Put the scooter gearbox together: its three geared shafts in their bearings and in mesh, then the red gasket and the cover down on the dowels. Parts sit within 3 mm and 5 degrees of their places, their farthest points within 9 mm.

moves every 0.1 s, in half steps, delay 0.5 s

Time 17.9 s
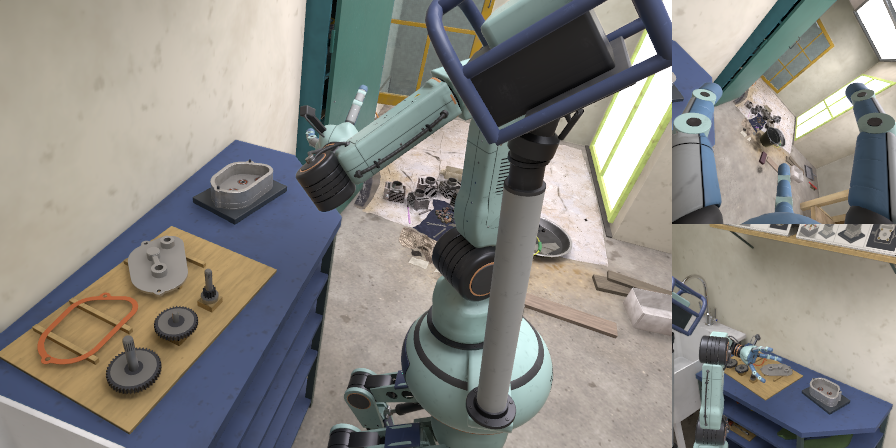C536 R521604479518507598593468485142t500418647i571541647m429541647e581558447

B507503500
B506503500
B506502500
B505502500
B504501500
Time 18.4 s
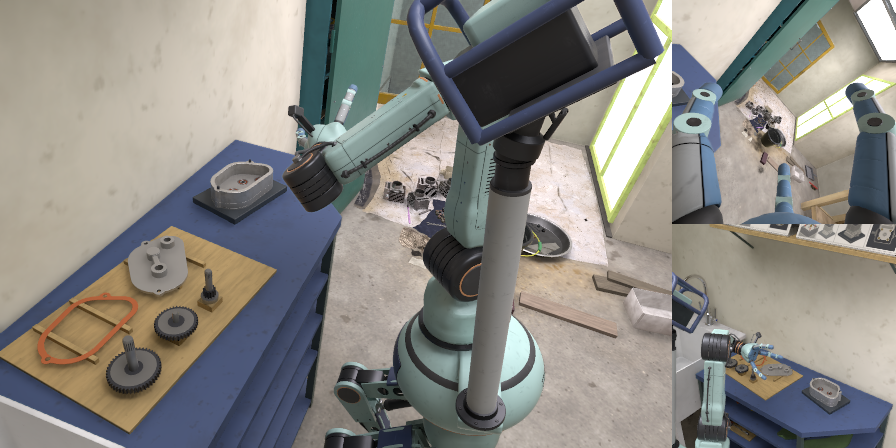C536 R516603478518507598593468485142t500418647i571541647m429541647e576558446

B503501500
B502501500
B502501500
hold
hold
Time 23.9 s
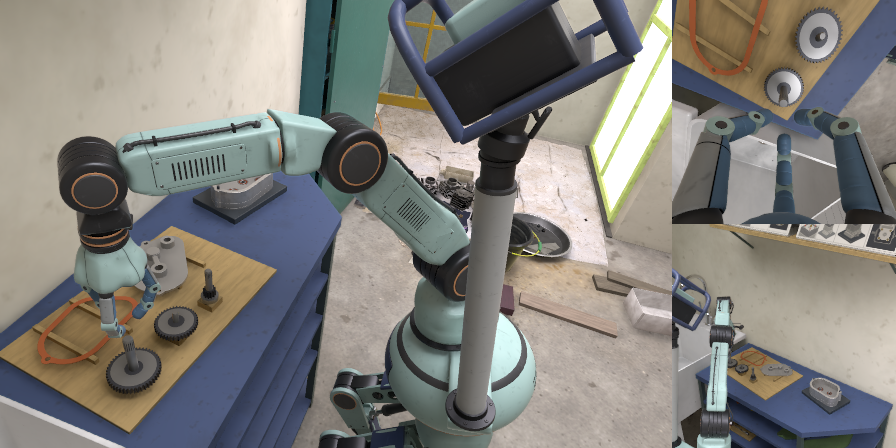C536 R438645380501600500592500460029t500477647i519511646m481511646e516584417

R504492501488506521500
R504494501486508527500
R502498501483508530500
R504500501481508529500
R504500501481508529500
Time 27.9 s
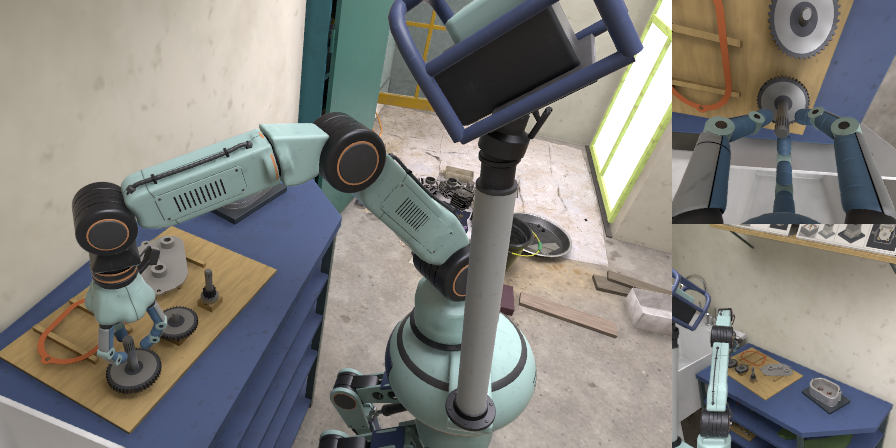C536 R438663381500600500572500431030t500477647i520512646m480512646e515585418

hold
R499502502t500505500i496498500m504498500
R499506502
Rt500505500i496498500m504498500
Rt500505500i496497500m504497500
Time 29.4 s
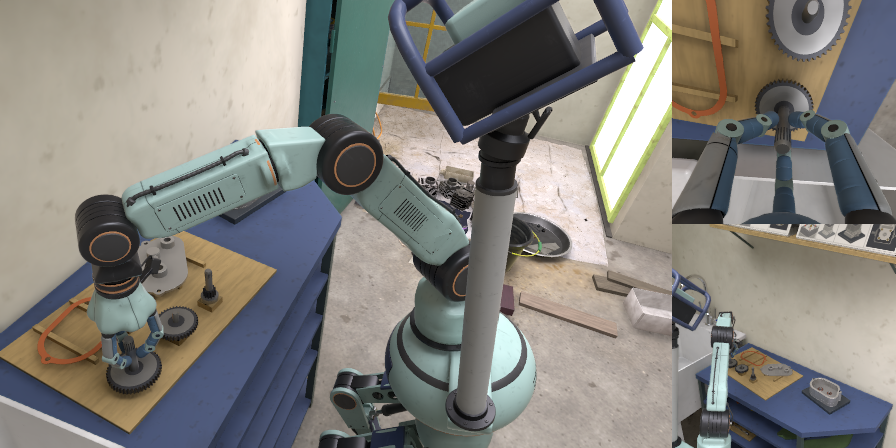C536 R438667381500600500572500431013t500484647i512507647m488507647e514585418

R503418516500504500500
R505414534500510500500
R509426561500516500500
R514446584498518499500
R515468597500520500500
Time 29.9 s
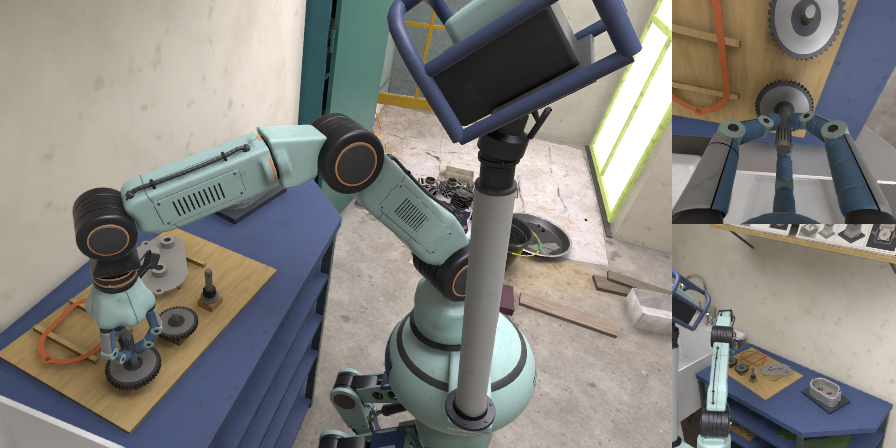C536 R437662381500600500572500431009t500487646i511507646m489507646e515585418

R515484604500522500500
R514494606501522498500
R514496606501522498500
R514498606502522501500
R514496606502520501500
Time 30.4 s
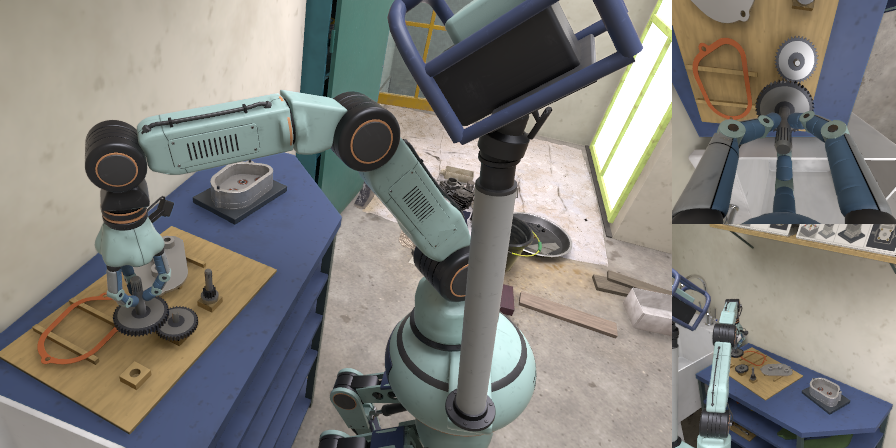C536 R439645396500600499563500423009t500487646i511507646m489507646e521578425

R516496606500520500500
R516496606501522498500
R515496604503522499500
R514496606502522501500
R514496606502522501500
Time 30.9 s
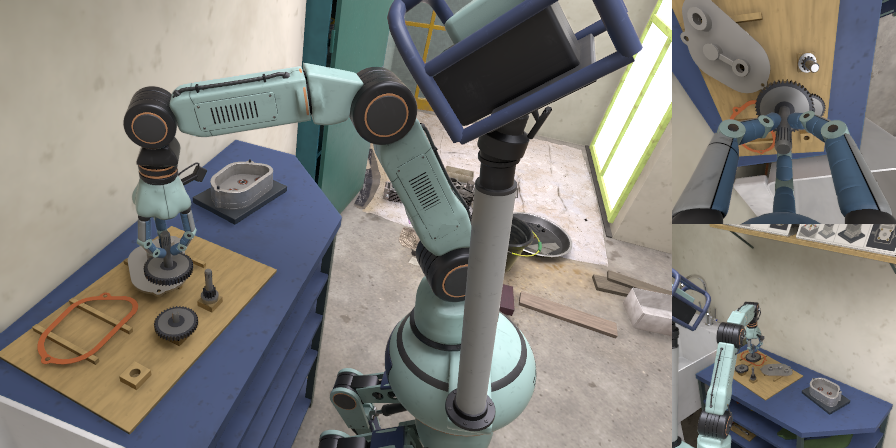C536 R443644424500600500546500411009t500487646i511507646m489507646e528572436

R515496604502522501500
R515496604500520500500
R514496606501520498500
R514498606503522499500
R515498604502522501500
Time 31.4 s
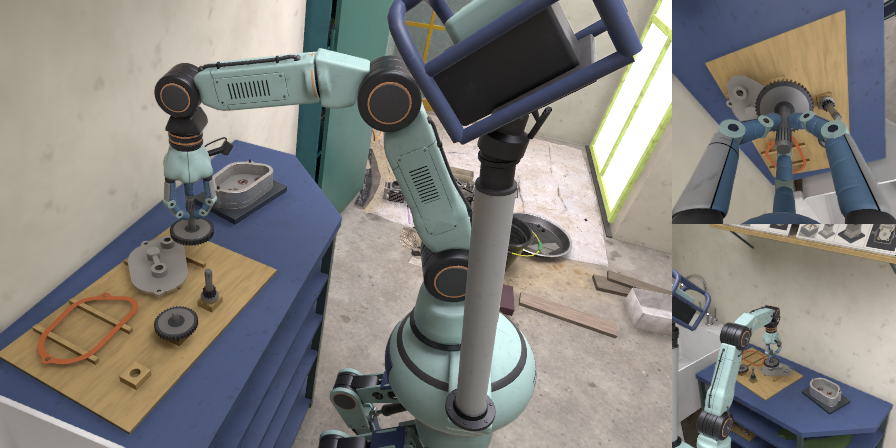C536 R447644453500600499527500404009t500487646i511507646m489507646e533569444

R515496604502522501500t500522487i474483479m525483480
R516496606502522501500
R514498606500522500500
R515496604501522498500
R515496597503520499500
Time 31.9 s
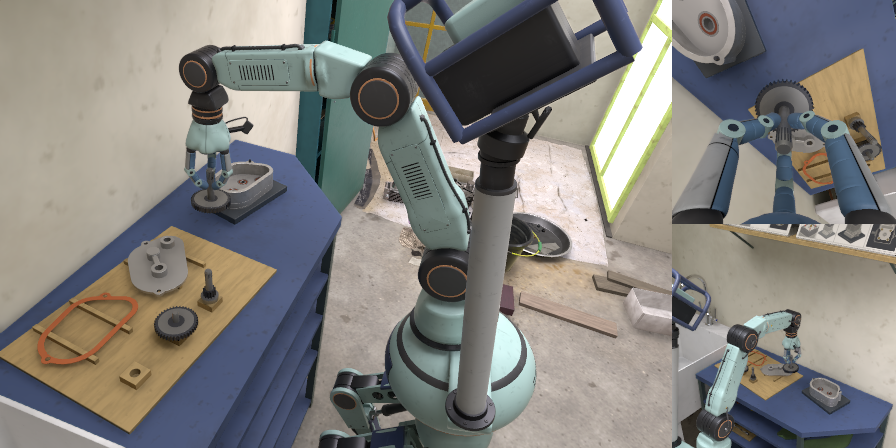C536 R450644482500600500507500400009t500487646i511507646m489507646e532571452

R514498588502520501500
R509502567502516501500
R505510544500510500500
R503520520
R502526507
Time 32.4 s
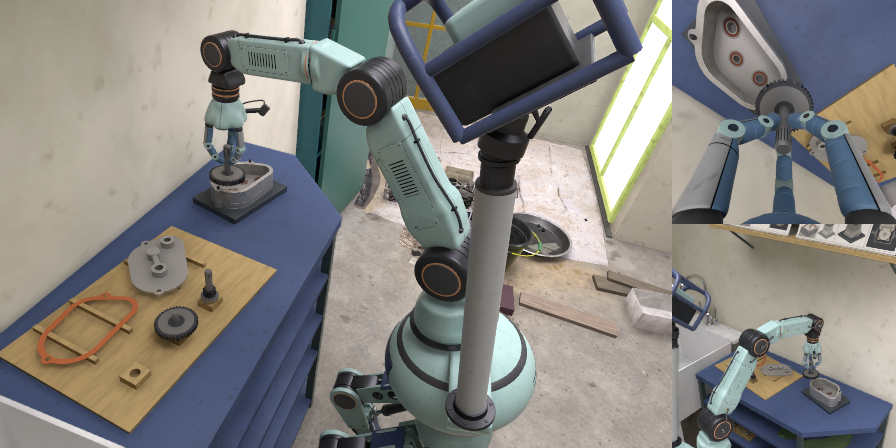C536 R454644510500600499486499401009t500487646i511506646m489506646e528576463

R502518501
R501506498
R501500498
hold
R500496500
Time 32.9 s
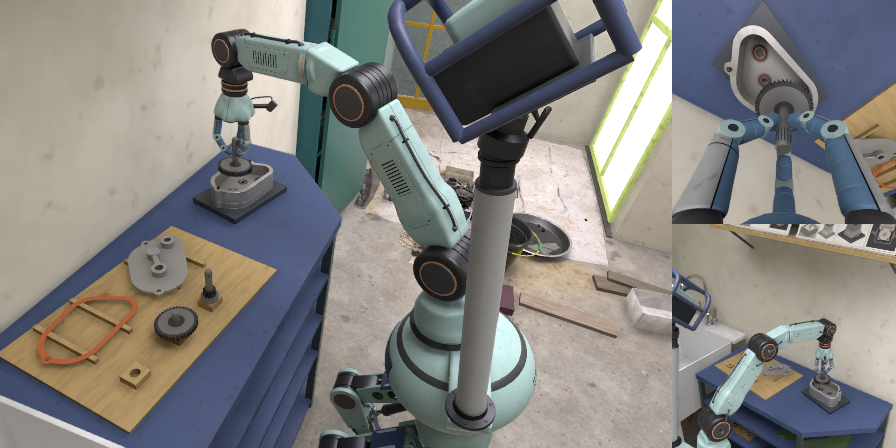C536 R456648524500600499476499403009t500487646i511506646m489506646e525582471

hold
hold
R499496497502500501500
R498496495
R495498490503500499500
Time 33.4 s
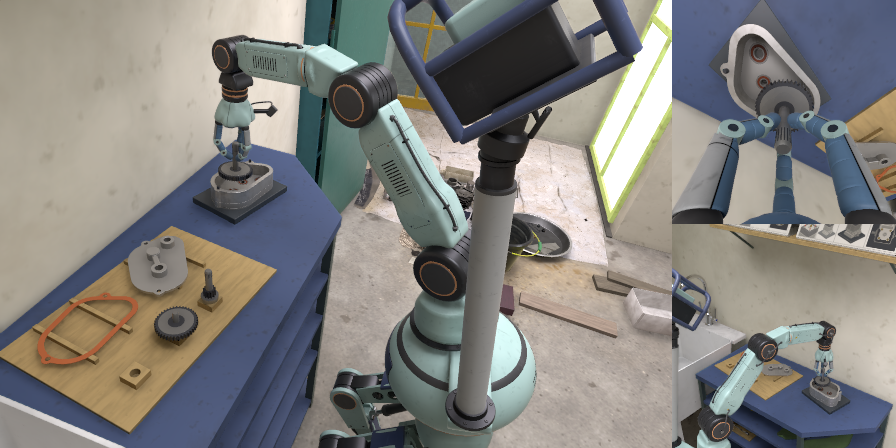C536 R456650524500600500476500403009t500487646i511506646m489506646e525582471

R492498486504500500500
R494498487
Ri475482479
R500498500
hold
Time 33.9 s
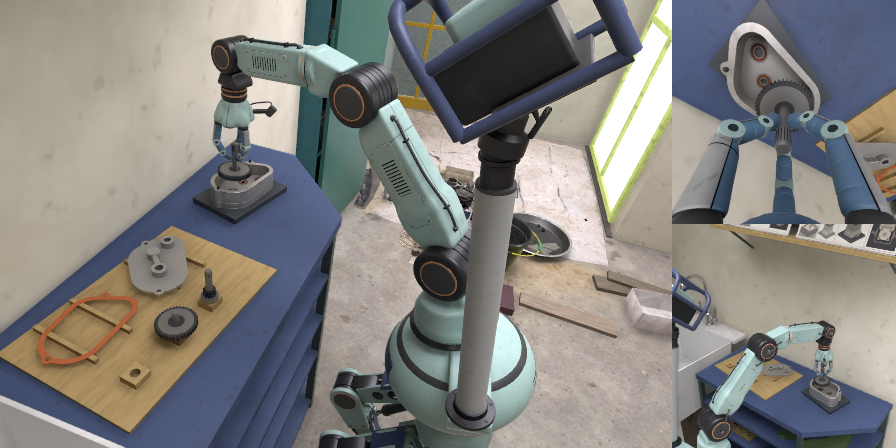C536 R455650523500600501476501403009t500487646i511506646m489506646e525581471

hold
R501494498
hold
hold
R501502498
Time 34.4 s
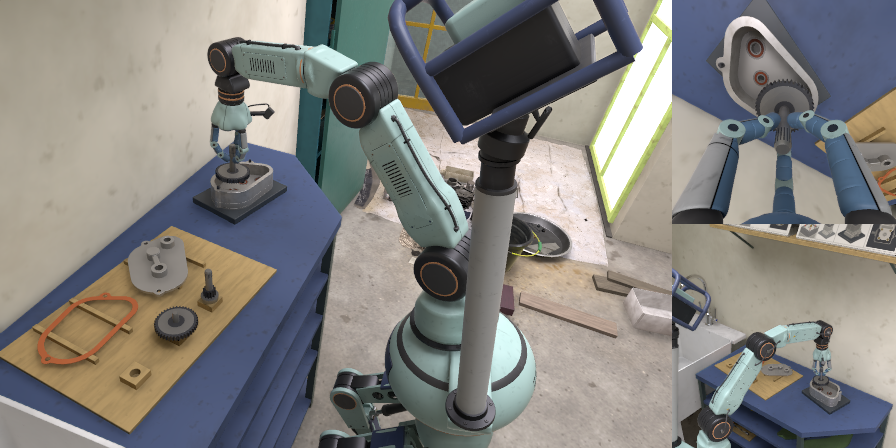C536 R454651522500600502476502403009t500487646i511506646m489506646e525581469

R503506499502500501500
R503512499
R503518499
R500520500
R500518500
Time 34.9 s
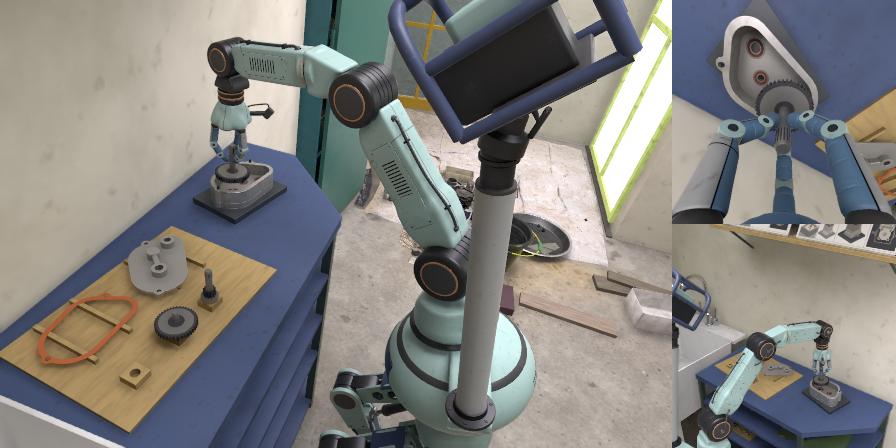C536 R454651521500600502476502403009t500487646i511506646m489506646e525581469

R500514500
R500510500
R501508498
R501508498
R500504500
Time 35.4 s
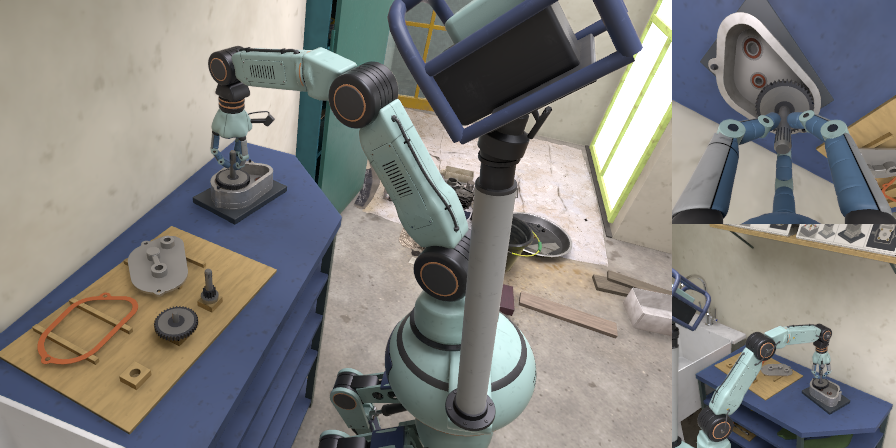C536 R455656521500600503476503403009t500487646i511506646m489506646e525581469

R500502500
R500504500
R500506500
R501508498
R501512498
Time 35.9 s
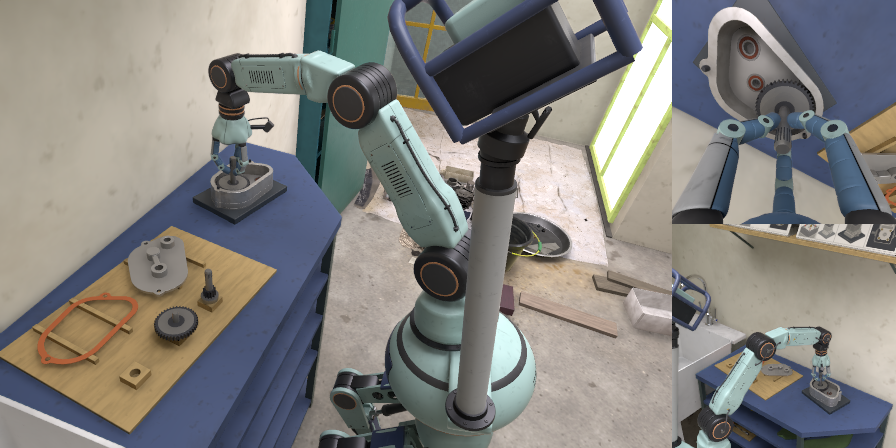C536 R455659521500600503476503403009t500487646i511506646m489506646e524581469

R500514500
R500512500
R500508500
hold
hold
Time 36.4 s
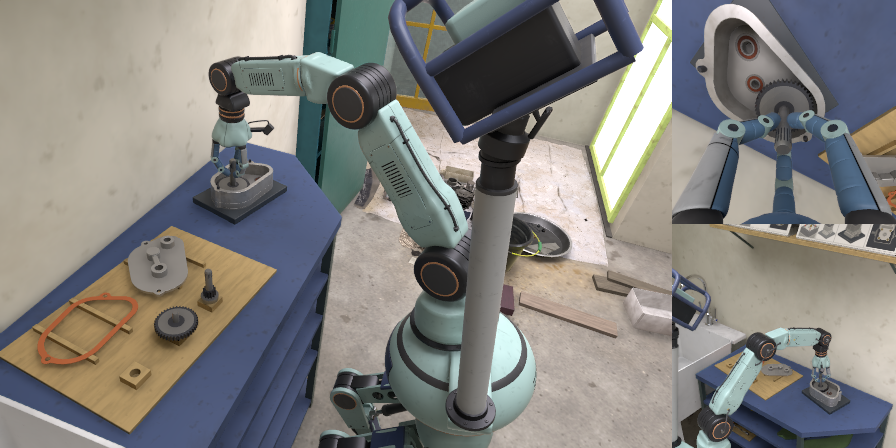C536 R455661521500600503476503403009t500487646i511506646m489506646e524581469

R500504500
R500506500
hold
R501506498
hold
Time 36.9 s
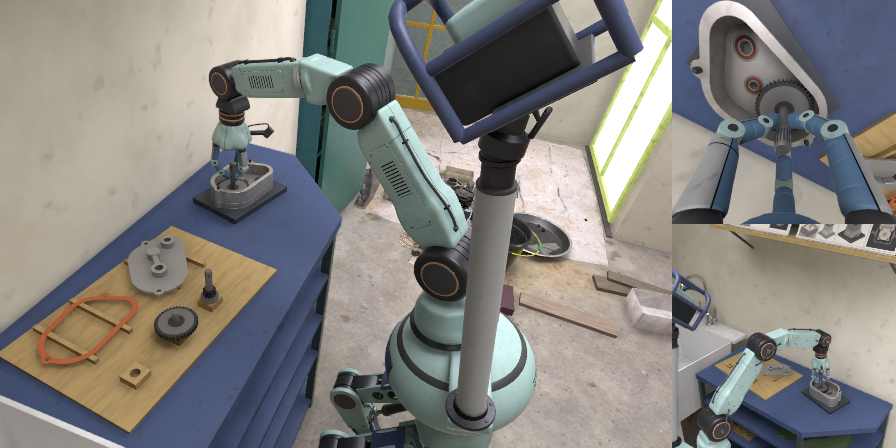C536 R455663521500600503476503403009t500487646i511506646m489506646e524582469

hold
Rt500512494i486491491m514491491
R501502498t500501500i499500500m501500500
Rt500498500i502501500m498501500
R500502500t500496500i503502500m497502500
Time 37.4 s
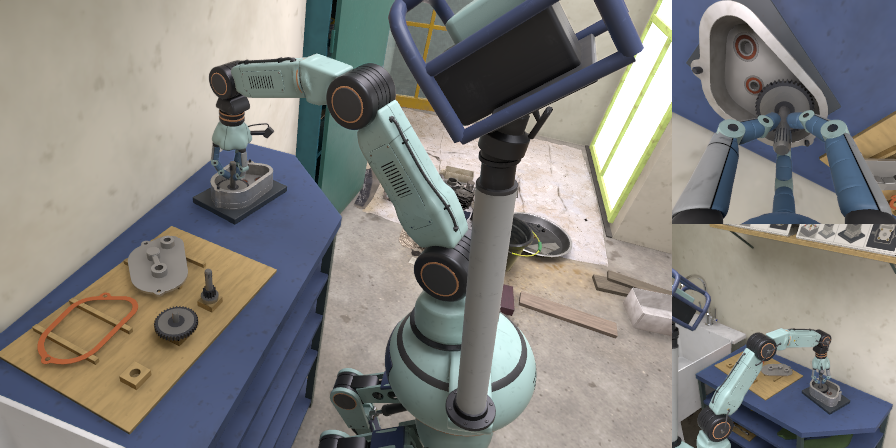C536 R455663521500600504476503403009t500487646i511506646m489506646e524582469

R500500500t500493499i507504500m494504500
R500496500t500492499i508505500m493505500
R500492500t500495500i505503501m495503501
R500486500t500498500
R500466500
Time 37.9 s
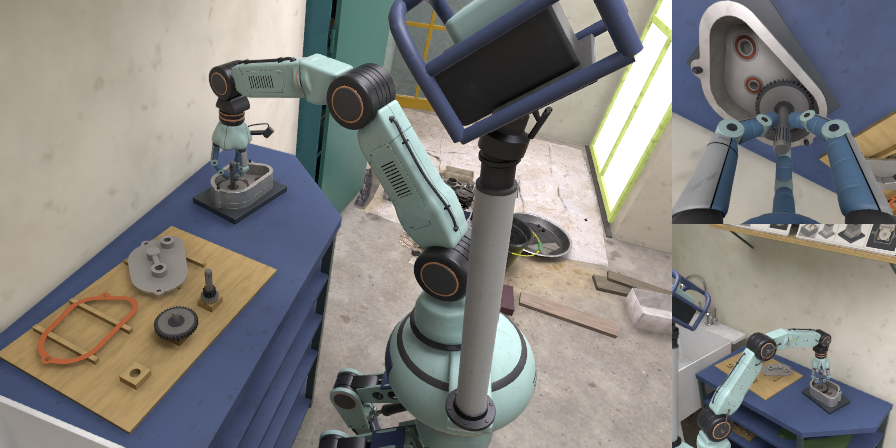C536 R455663521500600503476503403013t500484647i512507646m487507646e524582469

R501446498501500503500t500501500
R503442491505500508500
R505448481511502517500
R504466461514504525500
R505486440516504527500
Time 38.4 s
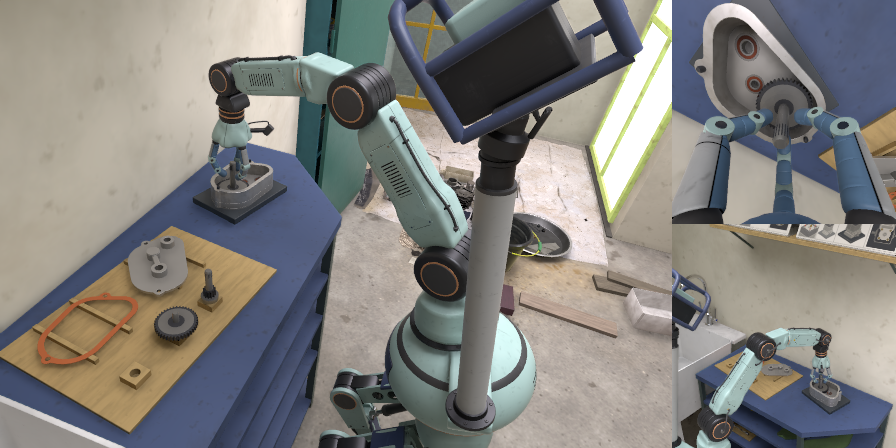C536 R455661521500600503476503403029t500477646i519511647m481511647e524581469

R507498424514502531500
R509500412513500535500
R511500408510500536500
R510500405508502537500
R508502405503500537500
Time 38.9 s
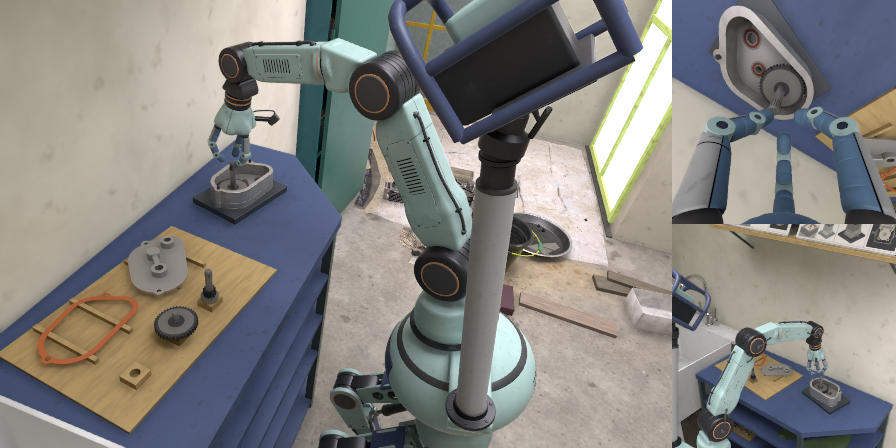C536 R455649515486598512474508404028t500478646i519511647m481511647e533572462

R509502407501498537500
R507502411498498535500
R508502409491498531500
R507500407482498513500
R504500408478498492500
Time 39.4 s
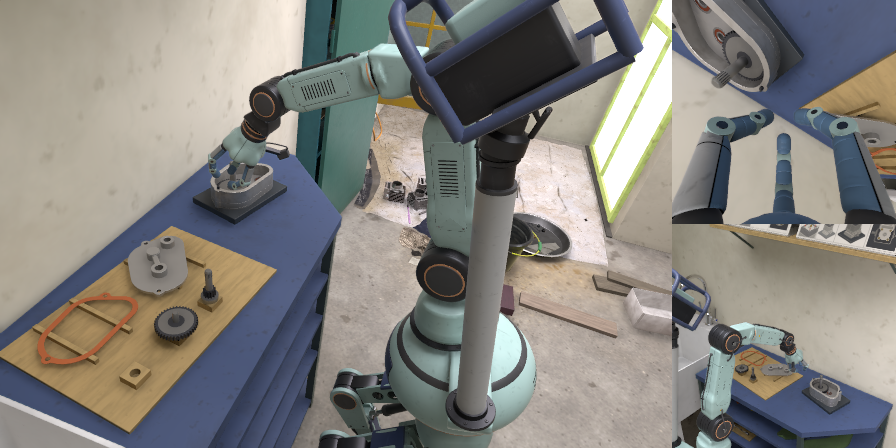C536 R457648491455587523469509405028t500478646i519511647m481511647e555560445

R500500408477498476500
R500498408477498470500
R502498409480498467500
R502498409481500465500
R501500411484502462500
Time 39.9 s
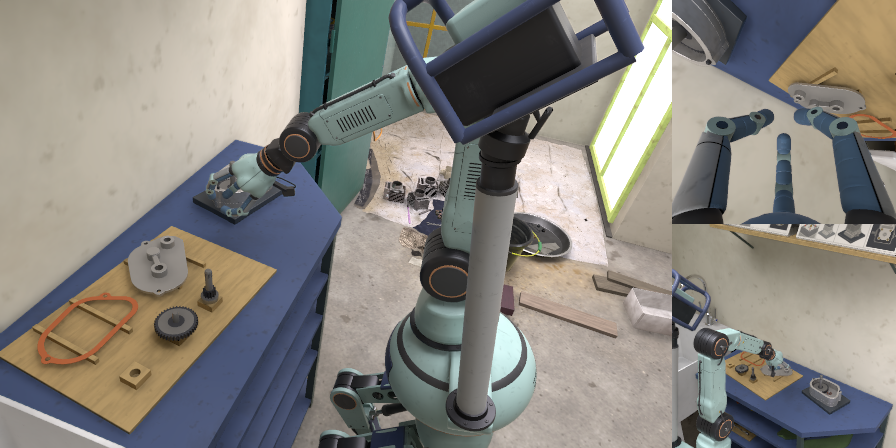C536 R459648467437576516469494405028t500478646i519511647m481511647e571557439

R500500413489502462500
R500500421494502459500
R498504437498502459500
R498512461501502464500
R497520480501502468500
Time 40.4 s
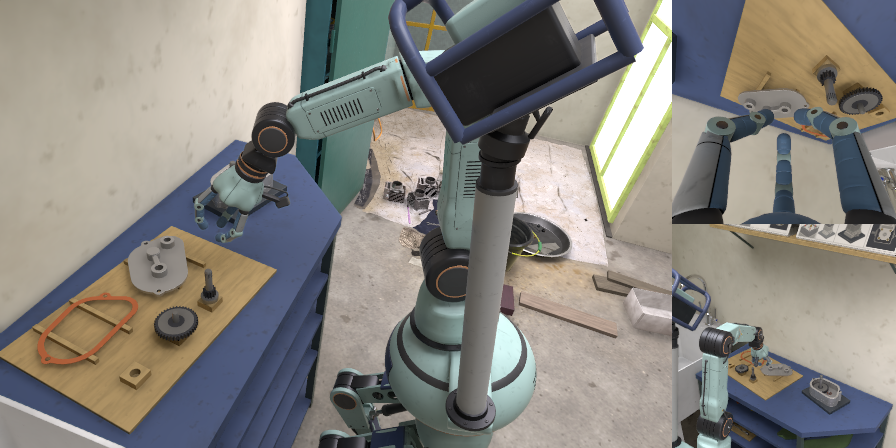C536 R460648442461592501466487407028t500478646i519511647m481511647e567558442

R498516493501502481500
R499510497
hold
hold
hold
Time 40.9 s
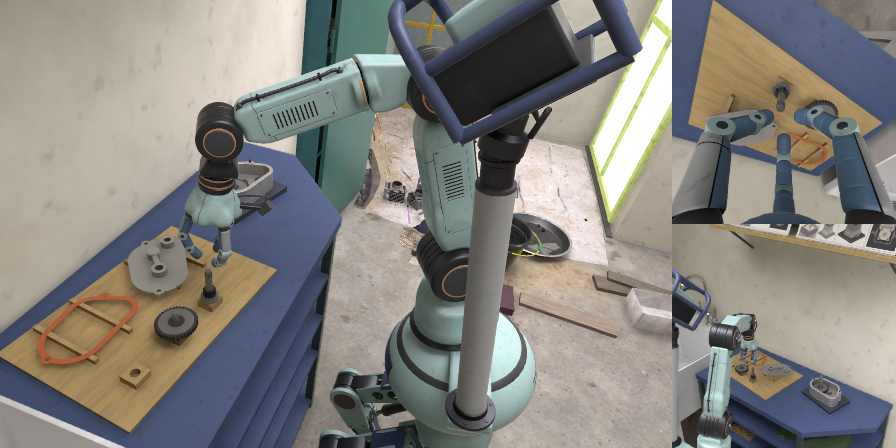C536 R461650426494600500461497408028t500478646i519511647m481511647e549562440

R499502504
R498506506
R495516509
R491528512
R493538508
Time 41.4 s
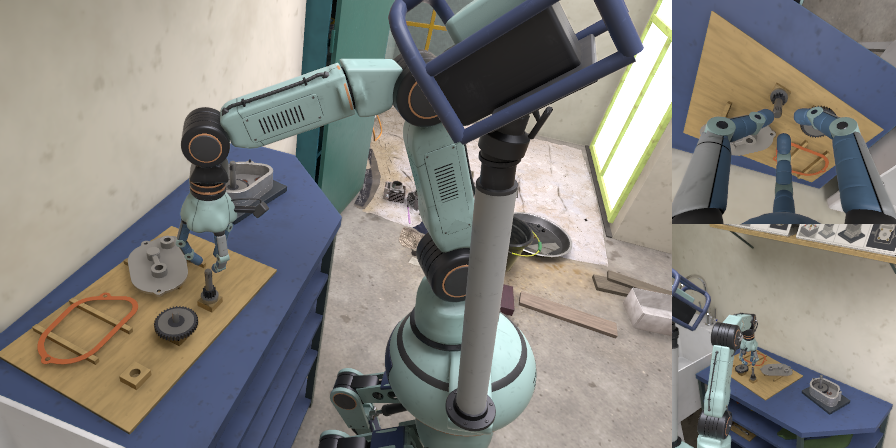C536 R461652425500600500460500408028t500478646i519511647m481511647e544564439

R497544503
R500540500
R500532500
R500520500
R500510500
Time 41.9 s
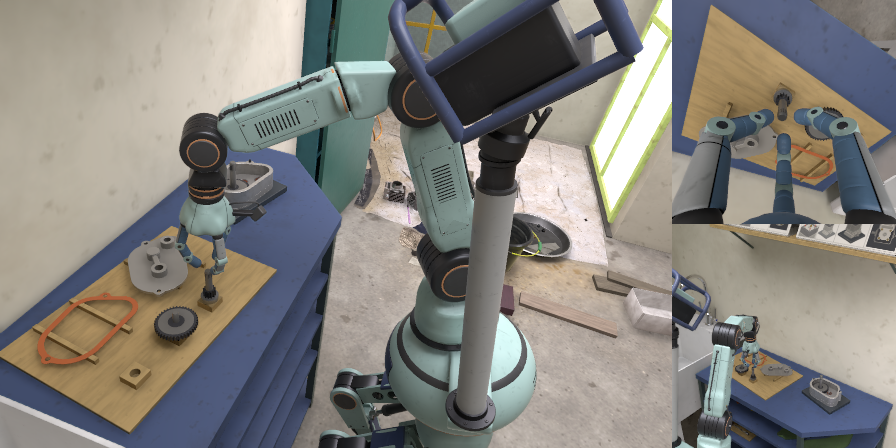C536 R460656427500600500460500408028t500478646i519511647m481511647e542565439

hold
hold
hold
R500502500t500505500i495498500m505497500
R500506500
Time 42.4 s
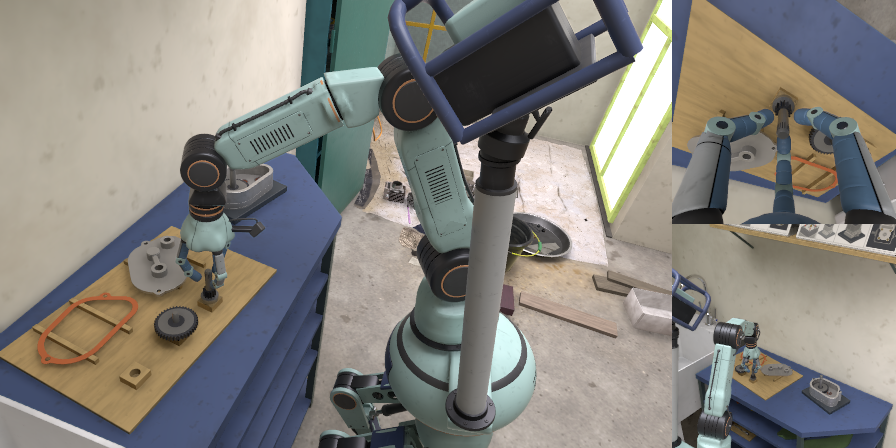C536 R460665427500600500460500408028t500478646i519511647m481511647e539566439

Ri495497500m505497500
Rt500505500i495497499m506497499
Rt500505500i495497499m505497499
Ri495497500m505497500
Rm501500500
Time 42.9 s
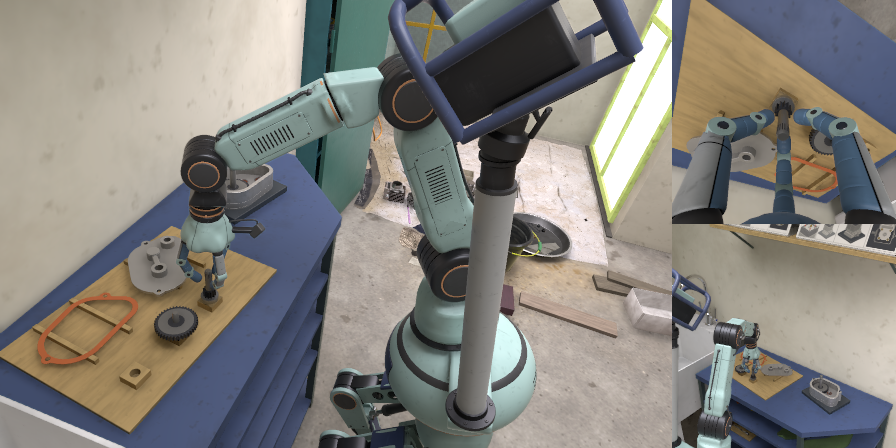C536 R460665427500600500460500408024t500480647i518510647m482510647e539566439

Rt500504498i496498498m505497497
Rt500513493i486492490m516490489
R500500500t500517490i481489485m522487484
R500496500t500516491i481489487m521488486
R499488502i482490488
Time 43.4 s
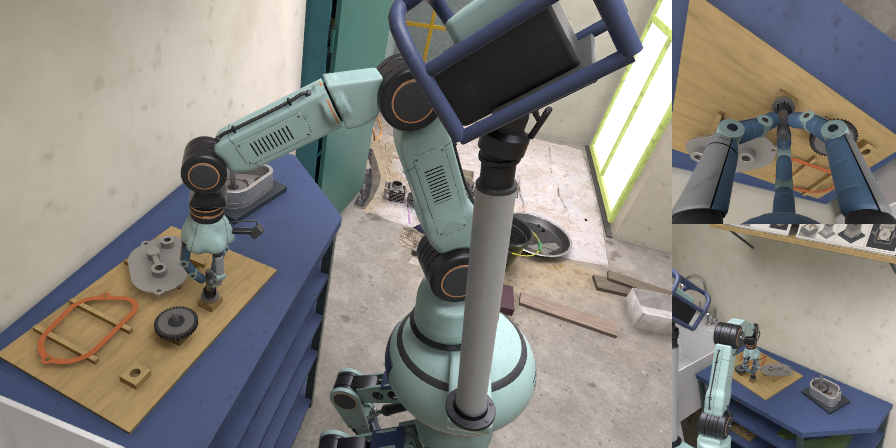C536 R460666427500600500460500408011t500486647i511507647m488507647e538566439

R499468502m520488487
R502448507500502500500
R504432523500510500500
R505422544500518500500t500516491i481489487m521487485
R507426569500522500500t500518490i479487485m524486483
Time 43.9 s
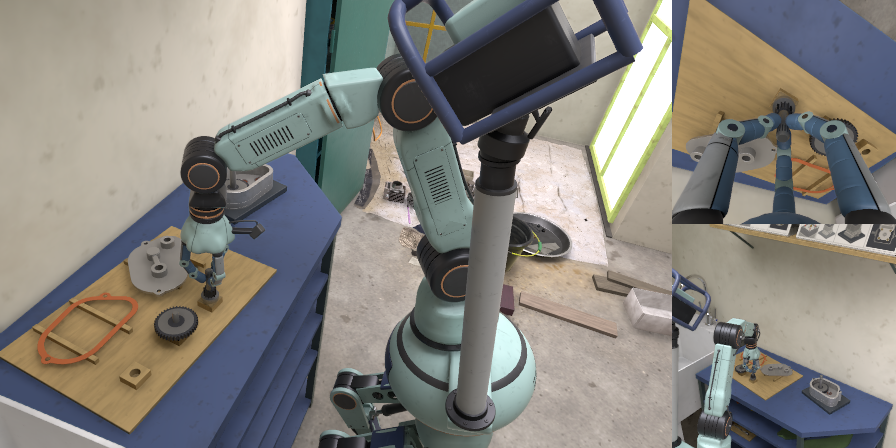C536 R460665427500600500460500408008t500488646i509506645m489506646e538566439

R508438586501524498500t500520488i476486482m526484480
R509460595501524498500t500521487i475486481m527484479
R511480598500526500500
R510492600502526501500
R510498600503526499500
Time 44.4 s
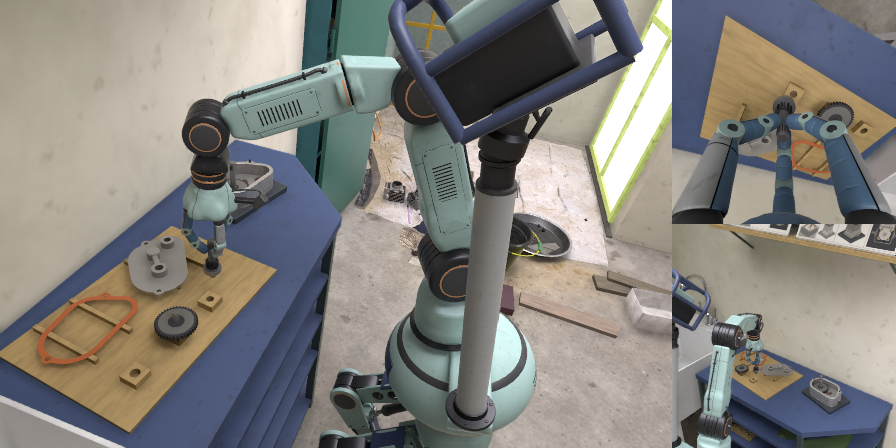C536 R460649434499600500452500412008t500488646i509506645m489506646e544564440

R510500600503526499500
R510500600500524500500
R512498600500524500500
R512500600503526499500
R510500600502526501500
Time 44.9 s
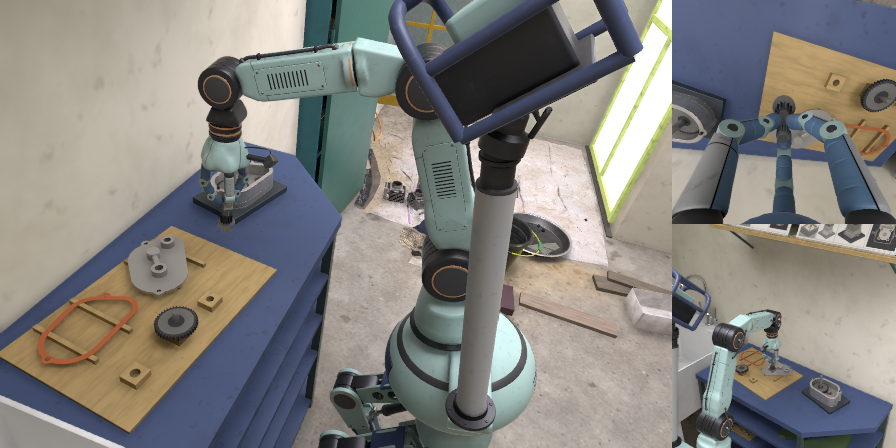C536 R463641460500600500432499426007t500488646i509505645m490506646e547563444

R510500600502526501500
R511498598503526499500
R511500598503526499500
R511500598502526501500
R511500598500524500500
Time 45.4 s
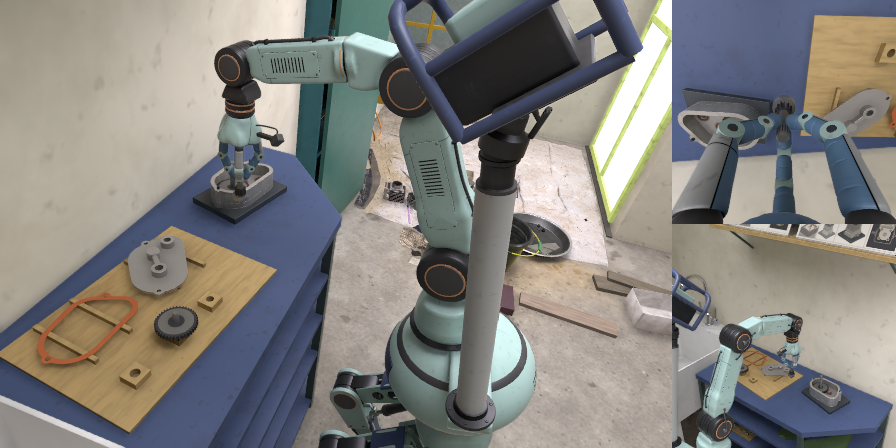C536 R465642488500600499417500444007t500488646i509506645m490506646e543565450

R510498600500524500500
R509500597502526501500
R507506584502524501500
R507514567502520501500
R506530543502514501500m526483479
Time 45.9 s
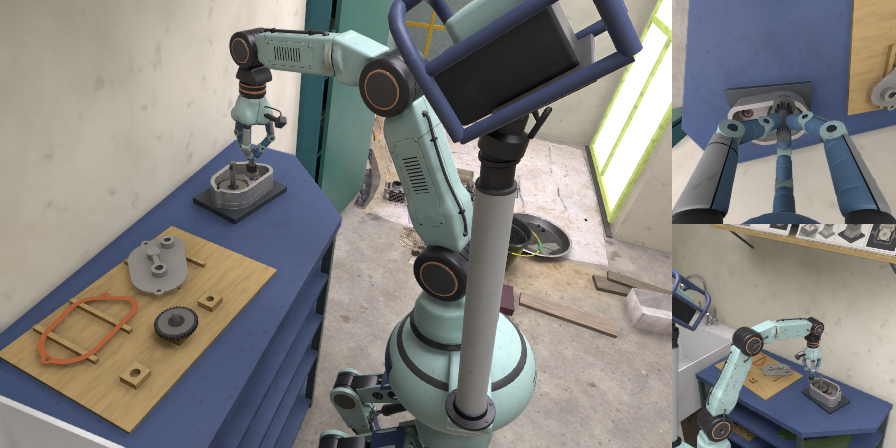C536 R468642514500600500406500466007t500488646i509506645m490506646e537570460

R502544522500508500500
R500546506
R499540502
R500524500
R500510500
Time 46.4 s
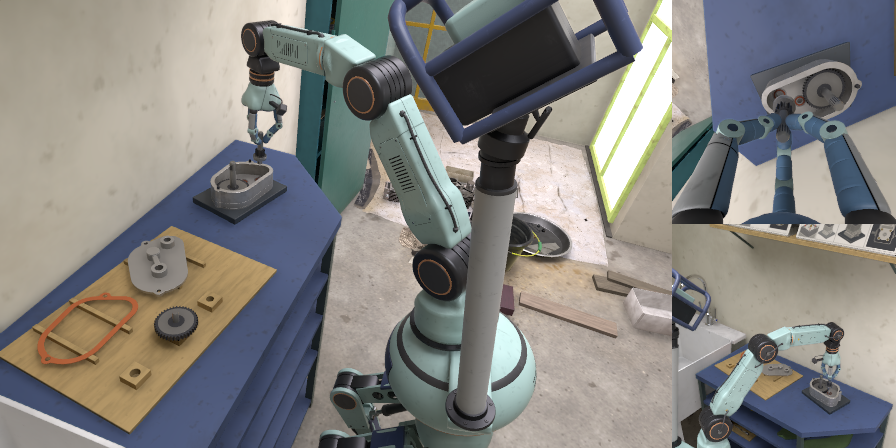C536 R470644537500600500401500487007t500488646i509506645m490506646e531578474

hold
hold
hold
R500502500504500500500
R498504499505500498500
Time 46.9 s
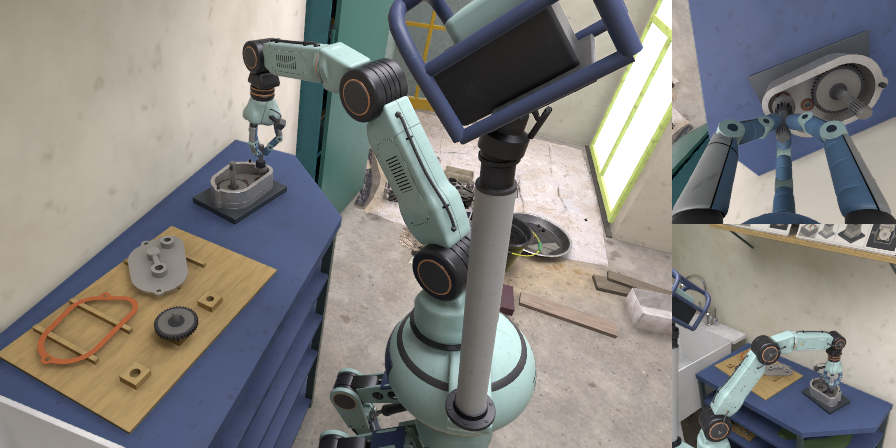C536 R470654539500600499401500489007t500488646i509506645m489506646e530581476

R498506499504500500500
R500510500504500500500
R500510500
R498510499
R500510500
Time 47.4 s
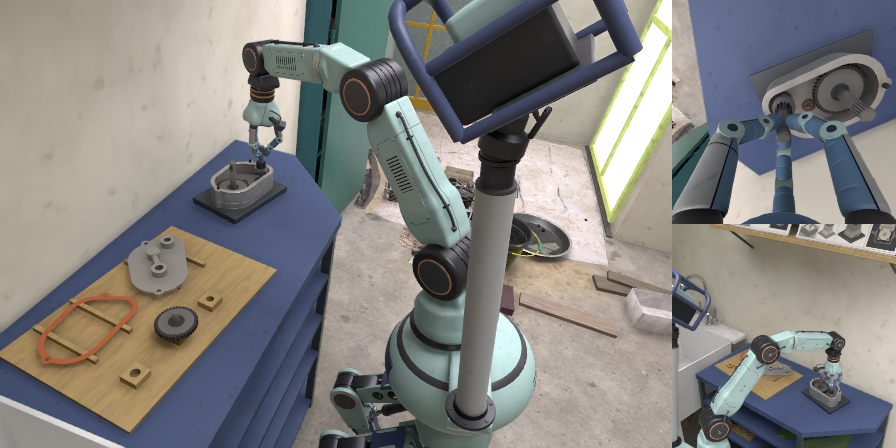C536 R470655539500600501401500489007t500488646i509506645m489506646e530580476

R500508500
R500506500
R500506500
R500508500
R500510500
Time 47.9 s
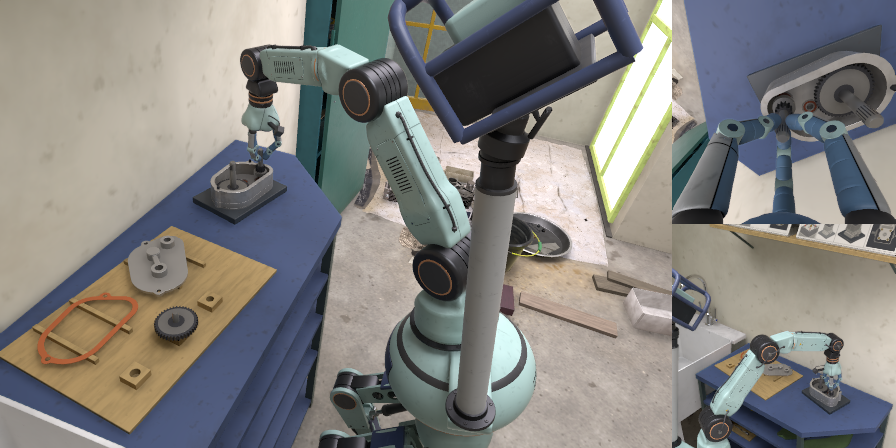C536 R470658539501600504401501489007t500488646i509506645m489506646e530580475

R500514500
R500516500
R500518500
R500518500
hold
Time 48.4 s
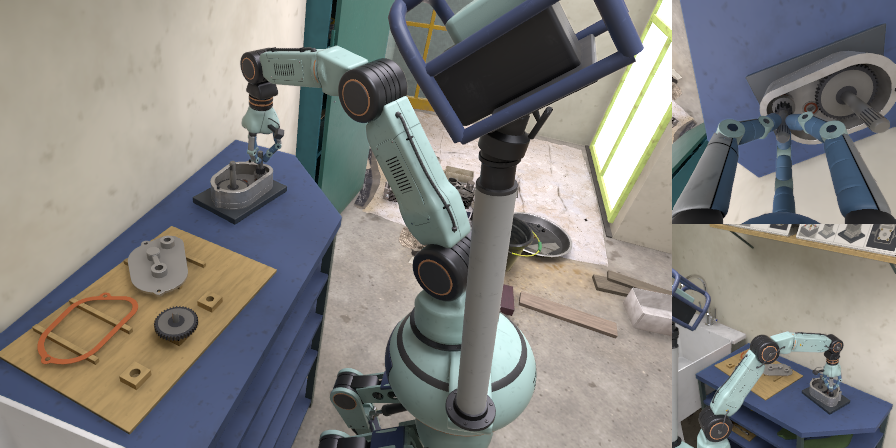C536 R470659539501600504401501489007t500488645i509506645m489506646e530580475

hold
hold
R500510500
hold
hold
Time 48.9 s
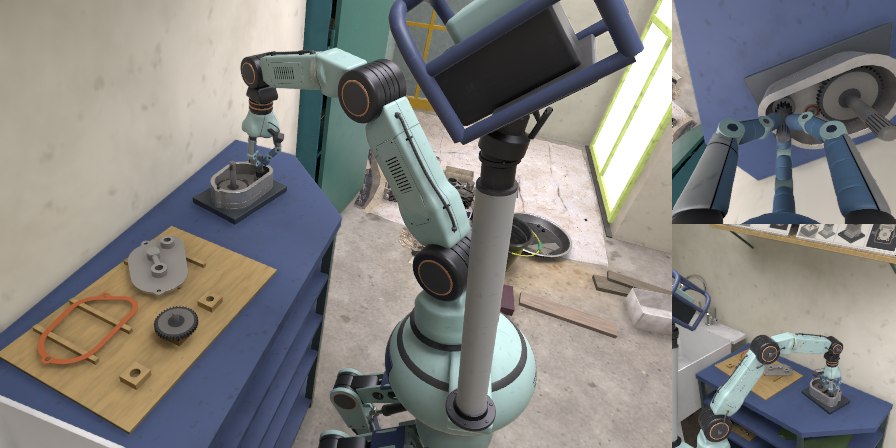C536 R470662539501600504401501489007t500488645i509506645m489506646e529581476

R499506497t499516491i482488487m521486485
R499502497t500506497i493496496m508495496
R500500500t500499500i501500500m499500500
Rt500497500i502502500m497502500
R500500500t500495500i504503500m496503500
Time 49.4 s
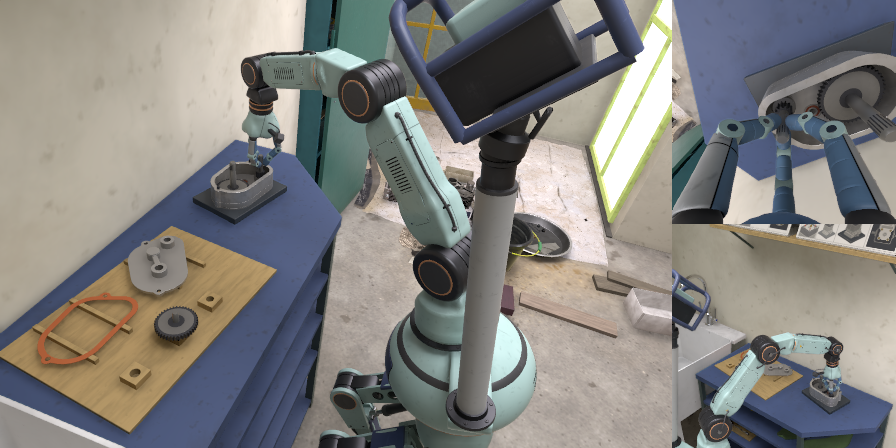C536 R470662539501600504401501489007t500488645i509506645m489506646e529581476

R500498500t500494500i506504500m495503500
R500494500i507503501m495503500
R500486500i505502501m497502500
R501464498
R500446496503500503500t500500501
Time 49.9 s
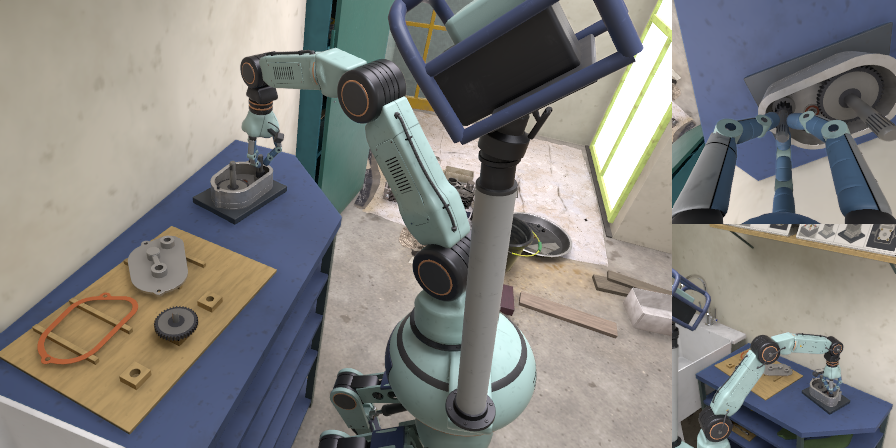C536 R470662539501600504401501489012t500485646i511507645m487507646e529581476

R498444482510502512500
R498456465518502520500
R494472440521500525500
R491490422520500527500
R489498410519500530500
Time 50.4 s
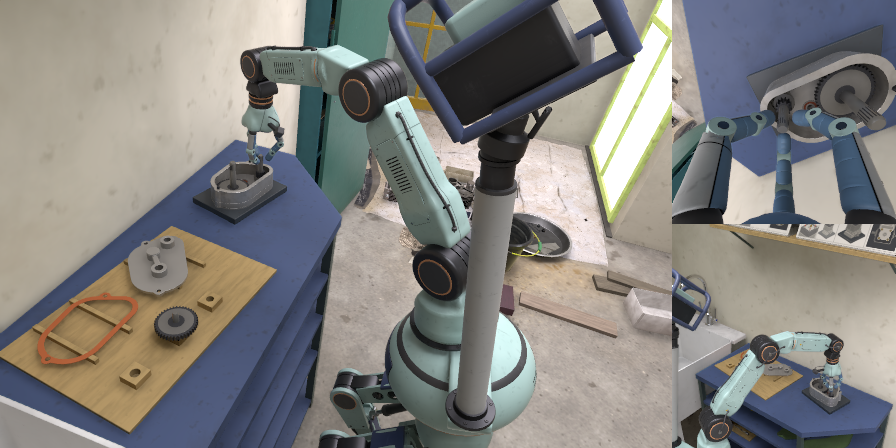C536 R470656539500600504401501489024t500480646i517510646m482510646e530580475

R489500404518498532500
R489500402513498533500
R489502402511496534500
R489502404508496537500
R489502404503496537500
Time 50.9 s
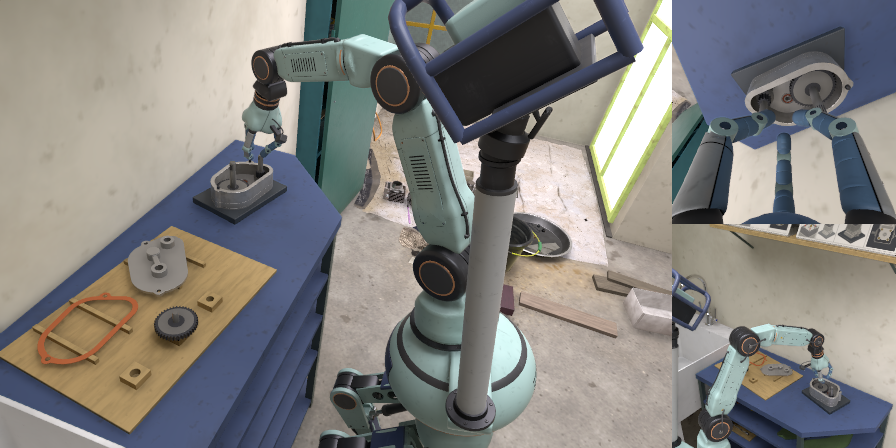C536 R468649525480596521402482489024t500480647i517510646m482510646e542567459

R489502404499494536500
R486502405494494532500
R486500405487494523500
R485500403482494513500
R483500402482494508500
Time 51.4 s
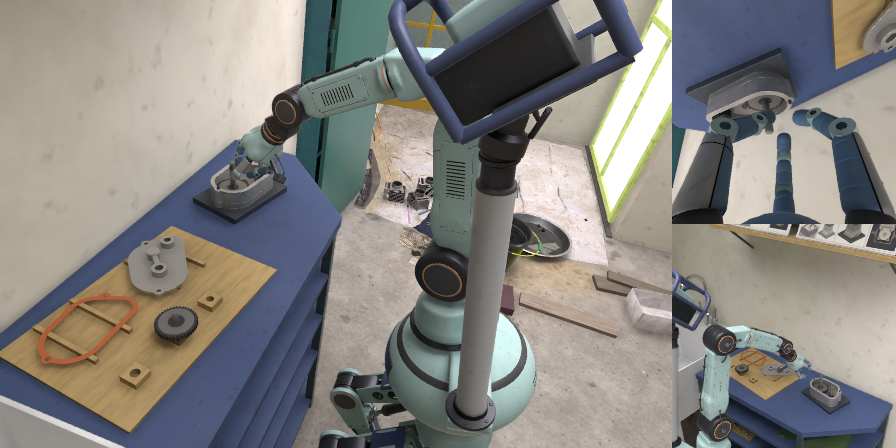C536 R464648499450581531413453483024t500480647i517510646m482510646e561559442

R483502402479492505500
R483500402478492502500
R481500401478494496500
R481498401478494485500
R481498401479494475500
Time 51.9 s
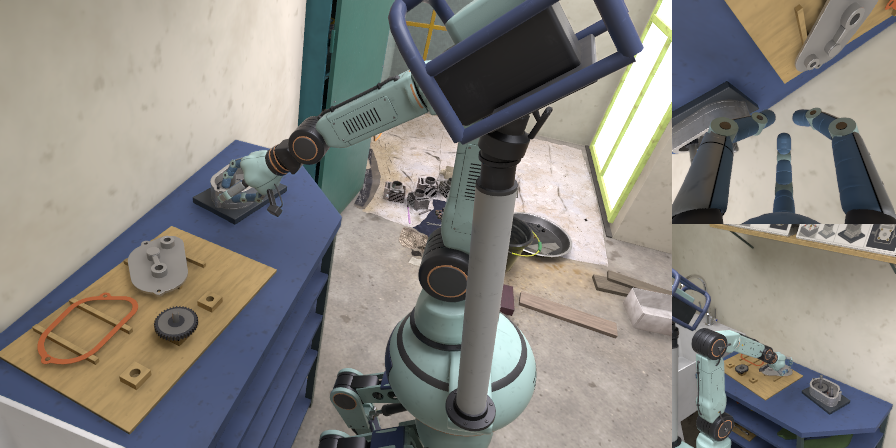C536 R461648473433571522426434485025t500480647i518510646m482510646e573557438

R481498401482496468500
R481498403484496464500
R480500405486496463500
R480500405491498462500
R480500405495498462500
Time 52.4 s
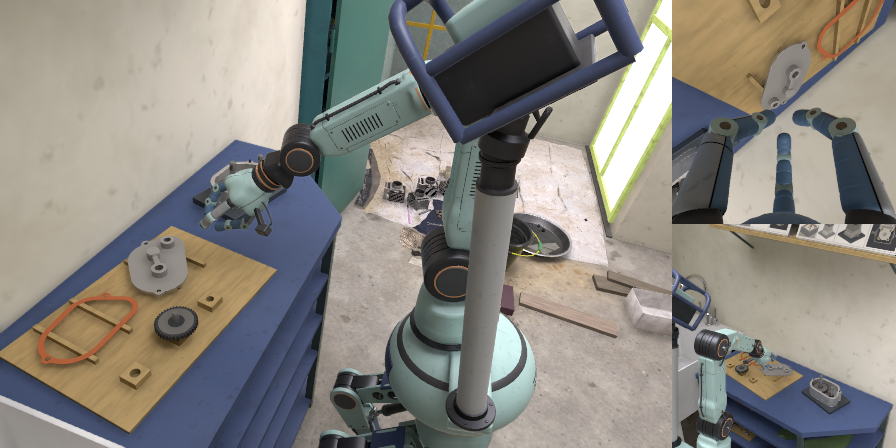C536 R457648447435576504424436494025t500480647i518510646m482510646e574557441

R481504408499498461500
R484518417503500463500
R485530431504502465500
R489542455507502469500
R494544476508502473500
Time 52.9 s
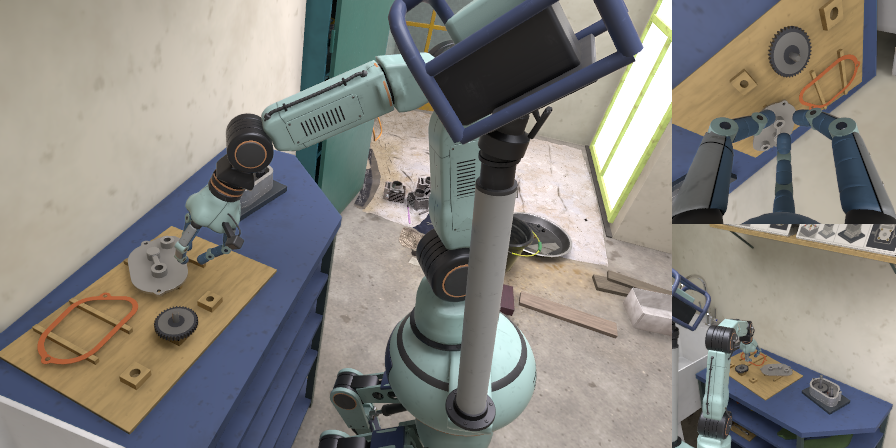C536 R453648421464593494407464498025t500480647i518510646m482510646e558559442

R496530492504500484500
R499514497
hold
hold
hold
